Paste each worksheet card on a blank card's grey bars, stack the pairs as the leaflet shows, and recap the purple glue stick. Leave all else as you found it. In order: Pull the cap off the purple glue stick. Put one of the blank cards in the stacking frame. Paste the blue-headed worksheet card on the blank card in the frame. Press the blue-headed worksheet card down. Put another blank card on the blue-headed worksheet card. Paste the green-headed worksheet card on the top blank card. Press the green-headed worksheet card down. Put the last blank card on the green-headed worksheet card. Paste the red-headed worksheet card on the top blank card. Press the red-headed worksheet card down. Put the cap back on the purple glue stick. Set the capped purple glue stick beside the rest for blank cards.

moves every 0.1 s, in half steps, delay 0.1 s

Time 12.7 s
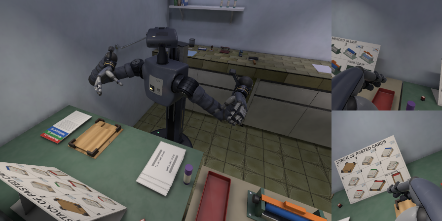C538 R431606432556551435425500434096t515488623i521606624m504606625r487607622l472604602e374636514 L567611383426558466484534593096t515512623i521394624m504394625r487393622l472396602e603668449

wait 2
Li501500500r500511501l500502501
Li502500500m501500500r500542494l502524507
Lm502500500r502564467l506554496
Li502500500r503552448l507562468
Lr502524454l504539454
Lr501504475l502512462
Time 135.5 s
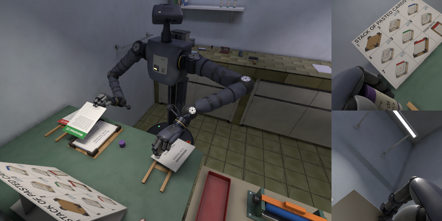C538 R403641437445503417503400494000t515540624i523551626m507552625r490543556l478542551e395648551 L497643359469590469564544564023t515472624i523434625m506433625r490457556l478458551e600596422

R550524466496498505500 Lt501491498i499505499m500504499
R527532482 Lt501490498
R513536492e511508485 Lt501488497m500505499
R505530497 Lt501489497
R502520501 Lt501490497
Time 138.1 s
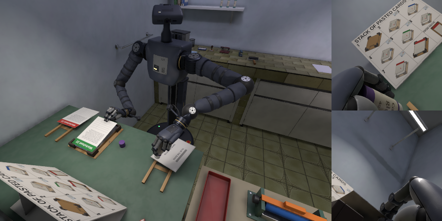C538 R415660428443512418495401489000t515540624i523551626m507552625r490543556l478542551e408658540 L497644359469590469564544564023t515472624i524434625m506433625r490457556l478458551e600596422

R495500496520500486500t499500500i500499500m500499500
R497500497525500483500t500499500i500502500m500502500
R496500494525498481500t500498500i500504500m500503500
R496500494525498481500t500497500i500502499m500504500e485490506
R496500494525498483500t501495499i501511499m500507500r500499502l500499501
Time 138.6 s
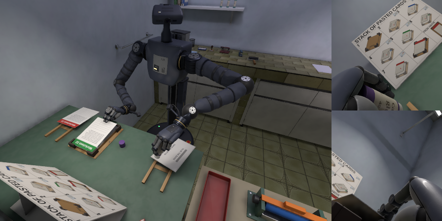C538 R415661427446531422483405474000t514537625i523551626m507553625r490543556l478542551e407658543 L497643359469590469564544564023t515472624i524434625m506433625r490457556l478458551e600596422

R496502494522498484500t501494499i501513500r500500504l501497503
R497500497520500484500r500499504l501498505
R502498507514500490500t500498500i500504499r500498507l500499503
R509500516i500499500l500500502
R510502520r500499504l500500502
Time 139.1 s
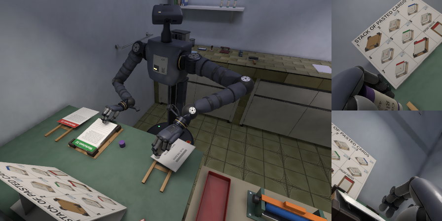C538 R414662427453553429471415456016t515530624i523563626m507560625r490542561l479539555e404656543 L497644359469590469564544564023t515472624i524434625m506433625r490457556l478458551e600596422

R510502520r500500502
R508506520i500499500m500501501
R509506518r500500501l501500502
R509492518t500501501
R506478515e490492505
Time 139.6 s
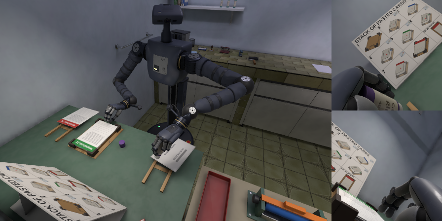C538 R417663432453553429471415456015t515531624i523561626m507561626r490540566l478539557e405657547 L497644359469590469564544564023t515472624i524434625m506433625r490457556l478458551e600596422

R479472493508500496500t500502500l500500501
R450474466514500490500l500500501
R432484452517500487500
R429494448519500487500e467462468
R440496459516500491500
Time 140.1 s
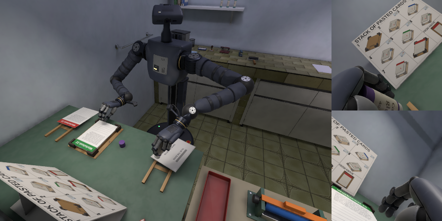C538 R409658428456561434466421449013t515533624i523561626m507561626r490540566l479539559e400652544 L497644359469590469564544564023t515472624i524434625m506433625r490457556l478458551e600596422

R459496471511500493500
R479500487506500496500
hold
hold
hold
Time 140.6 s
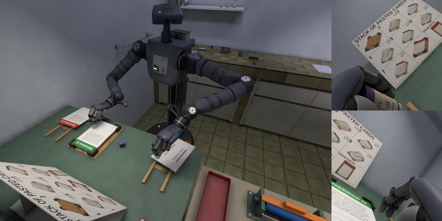C538 R400657421460569440461428442013t515533624i523561626m507561626r490540566l479539559e396647539 L497644359469590469564544564023t515472624i524434625m506433625r490457556l478458551e600596422

R497516497
R494532492
R492532480
R487522470
R482512460
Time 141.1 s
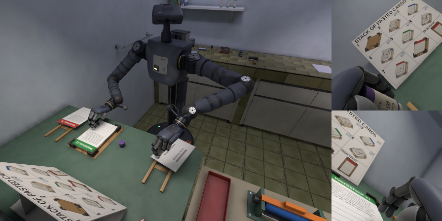C538 R398663418460569440462428443011t515535624i523561626m507561626r490540566l479539559e397648538 L497643359469590469564544564023t515472624i524434625m506433625r490457556l478458551e600596422

R479508455t500496502e502490463
R476504452t500494502
R477504450t500492502
R479506451
R483506450t500491502
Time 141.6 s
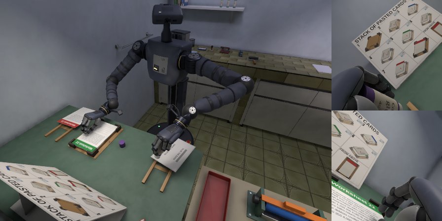C538 R392663406460569440461428443009t515537623i523561626m507561626r490540566l479539559e399647529 L497643359469590469564544564023t515472624i524434625m506433625r490457556l478458551e600596421

R505506453t500490502
R532506456
R553506463t500489503e529504457
R563506469t501488503e531504460
R568508474
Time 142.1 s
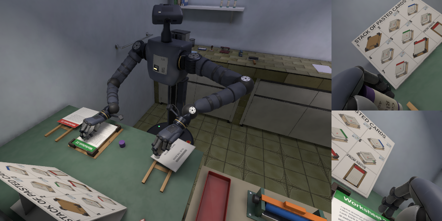C538 R398663395460569440462428443010t513536624i523561626m507561626r490540566l479539559e404646518 L497643359469590469564544564023t515472624i524434625m506433625r490457556l478458551e600596421

R565508482t503488502
R553510505t503487502
R540510531t504487502
R529508546t503486503
R523508550t502485503e488512534
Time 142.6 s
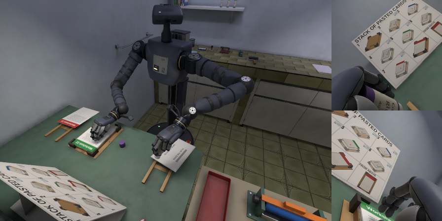C538 R412663396460569439462427443010t516536624i523561626m507561626r490540566l479539559e411650514 L497644359469590469564544564023t515472624i524434625m506433625r490457556l478458551e600596422

R522508552t500485503
R523508550t498485502
R521506549t497485502
R520496547 L500500500
R515470537t496486502
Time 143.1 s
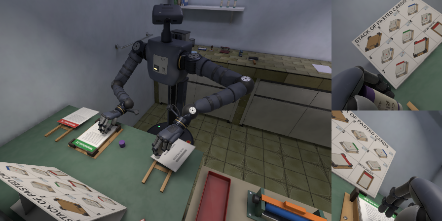C538 R418662409460569439462427443014t518532624i523561626m507561626r490540566l479539559e409653523 L497644359469590469564544564023t515472624i524434625m506433625r490457556l478458551e600596422

R508446526502502501500t497484501i500504500m500504500e485488501
R502454524496510507500t498496500
R501480528492520512500t500506499
R502498530489528513500t501510499
R500498530487530514500
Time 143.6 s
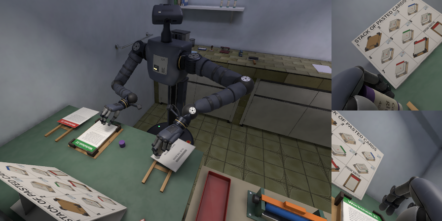C538 R419653417451564441460423450028t514522626i523565626m507565626r490540566l479539559e408654525 L497644359469590469564544564023t515472624i524434625m506433625r490457556l478458551e600596422

R500500530486528516500t500504499
R498500531486528516500
R498500531486528516500e525512489
R500500530487528514500e523508487
R499498527489526513500
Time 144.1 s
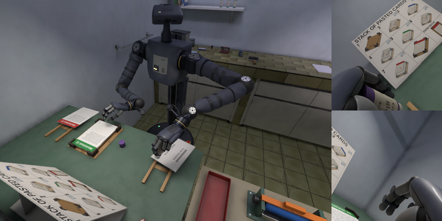C538 R418652425428548450462412471022t515528624i523565626m507565626r490540566l479539559e416659524 L497644359469590469564544564023t515472624i524434625m506433625r490457556l478458551e600596422

R500498525489524513500
R500500519492520510500
R498500512496514507500
R498500506
R499500504499502502500
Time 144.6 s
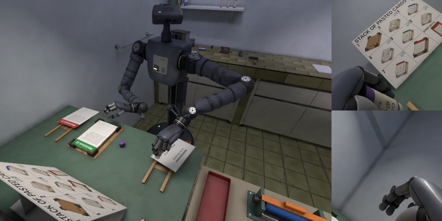C538 R418652430416538461466407484022t515528624i523565626m507565626r490540566l479539559e422661521 L497644359469590469564544564023t515472624i524434625m506433625r490457556l478458551e600596422

R499500502
hold
hold
B499500505
B498500515
B497500526
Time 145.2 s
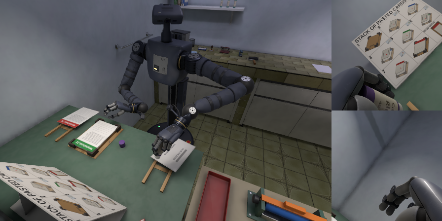C538 R418652430416537461466407484022t515528624i523565626m507565626r490540566l479539559e422661521 L498644359469590469563543564023t515472624i524434625m506433625r490457556l478458551e600596422

R504498499 L504498501 B495500537
B494500546
L504498501 B493500555
L504500501 B491500562
B490499569
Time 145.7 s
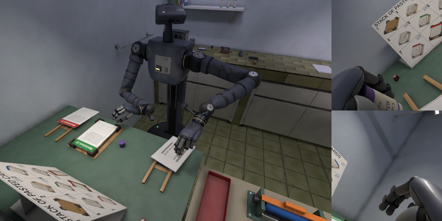C538 R436652420423537449469407479022t515528624i523565626m507565626r490540566l479539559e426661510 L525644361474590465553543572023t515472624i524434625m506433625r490457556l478458551e617596438

R502500501 B490499574
R502500501 B490499577
L500498500 B489499579
B489499580
B489499579
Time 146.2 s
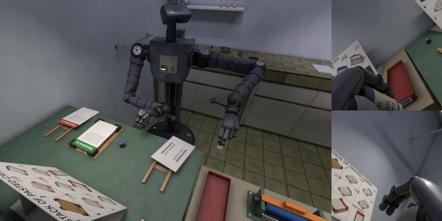C538 R472652408440537430476407471022t515528624i523565626m507565626r490540566l479539559e439661492 L575644376485590459531543584023t515472624i524434625m506433625r490457556l478458551e642596476

B490499577
B490499574
B491499569
L497500501 B491499562
B492499555
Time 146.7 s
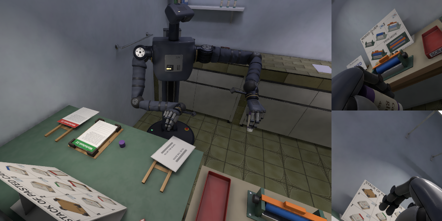C538 R512652407462537415485407466022t515528624i523565626m507565626r490540566l479539559e456661478 L619644405497590457506544590023t515472624i524434625m506433625r490457556l478458551e655596520

Lm500506498 B494500546
R498500499 B495500537
L497500495 B496500527
R496500499 B498500517
L497498497
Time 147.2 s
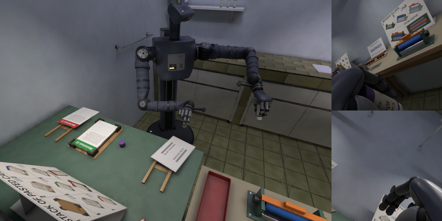C538 R534652411476537410491407464022t515528624i523565626m507565626r490540566l479539559e467661472 L640644427504590457492544590023t515472624i524434625m506433625r490457556l478458551e657596546

hold
hold
hold
hold
R500512500493504502500
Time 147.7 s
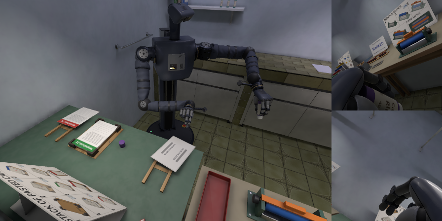C538 R535652411477537410491407464022t515528624i523565626m507565626r490540566l479539559e467661472 L641644428504590457491544590023t515472624i524434625m506433625r490457556l478458551e657596547

R501528498486506504500
R501544496478510507500
R499554496473514510500e535512522
R499562496469516511500e549514531
R501564496469514511500e559504524
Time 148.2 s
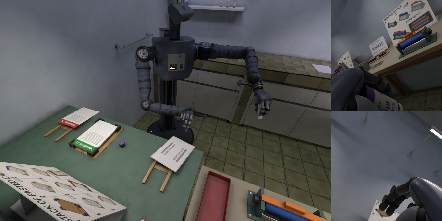C538 R535660410468522408494403479022t515528624i523565626m507565626r490540566l479539559e472662474 L641644428504590457491544590023t515472624i524434625m506433625r490457556l478458551e657596547

R499558491471512509500e566492510
R494548485477512507500e566486504
R486530472485508506500e547486497
R482512460495504503500
R479502457
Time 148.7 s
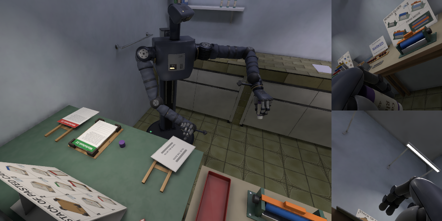C538 R533672407458497409501400503022t515528624i523565626m507565626r490540566l479539559e488661477 L641644428504590457491543590023t515472624i524434625m506433625r490457556l478458551e657597547

R481500462
R489500477
hold
hold
Rt500504500i500495500m500495500
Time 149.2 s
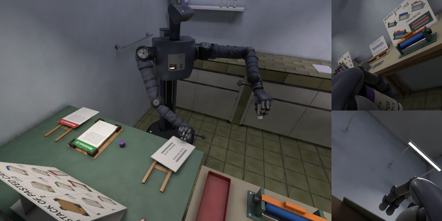C538 R530673399457497410501400503022t515528624i523565626m507565626r490540566l479539559e489659475 L641644428504590457491544590023t515472624i524434625m506433625r490457556l478458551e657596547

Rt500505500i500494500m500494500
Rt500505500i500494500m500494500
Rt500505500i500494500m500494500
Rt500505500i500494500m500494500
Rt500505500i500494500m500494500
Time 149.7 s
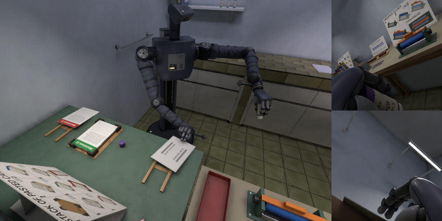C538 R530673399457497410501400503009t515534625i523557626m507557626r490540566l479539559e489659475 L641644428504590457491544590023t515472624i524434625m506433625r490457556l478458551e657596547

Rt500505500i500494499m500494499
Rt500505500
R499498502t500501499i500498499m500498499
R504484508t501508497i499496499m499496498r500500499l500500499
R506470515t502515494i498493497m499493496r500500497l500500497
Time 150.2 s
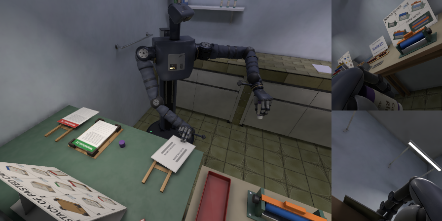C538 R530672400457497410501400503000t515537625i524552625m507552626r490540566l479539559e489659475 L641644428504590457491544590023t515472624i524434625m506433625r490457556l478458551e657596547

R504454512t502520492i497491496m499491495l501500497
R502440507r500500497e462506493
R501424503500494500500r500500497l501501498e448506491
R499418504500486500500i498491496l501501498e436500483
R498436506502476501500i499490496r500500497l500500498
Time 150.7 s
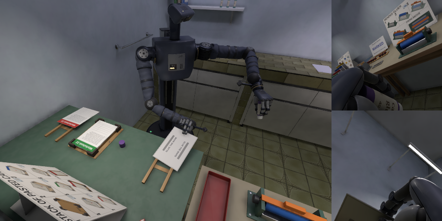C538 R531657402460498408500400502000t515540624i523552625m507551625r490540562l479540556e479660473 L641644428504590457491544590023t515472624i524434625m506433625r490457556l478458551e657597547

R497462508504466501500r500500497l500500498
R497476508504462501500
R499478508503462499500m498491495r500501497l500501498
R499478508504462499500
R499478508504464499500
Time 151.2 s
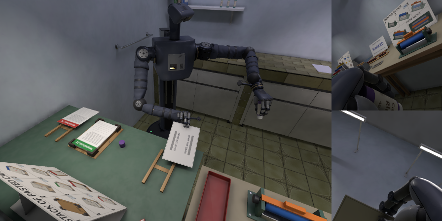C538 R532647404491502400500400498000t515540624i525551625m507552625r490541558l479540552e460659469 L641644428504590457491544590023t515472624i524434625m506433625r490457556l478458551e657596547

R499478508504464499500m499490495r500501499l500501499
R500478506504462499500
R498478506504462499500e439464481
R498476506504462499500r499501499
R499478504504462499500
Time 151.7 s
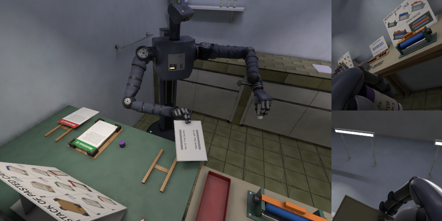C538 R533641406525507403502400493000t515540624i525551625m507552626r490542557l478541551e443652466 L641643428504590457491544590023t515472624i524434625m506433625r490457556l478458551e657596547

R499478504504464499500
R501478504506466500500
R501480504504468501500
R499484504502474501500
R499490502503482499500
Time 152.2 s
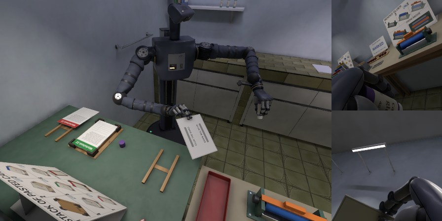C538 R534636407554511416505401490000t515540624i525551625m507552626r490542556l478541551e430642463 L641644428504590457491544590023t515472624i524434625m506433625r490457556l478458551e657596547

R500494500503490499500
Rt503517494i496490496m498490494
hold
hold
B500500498
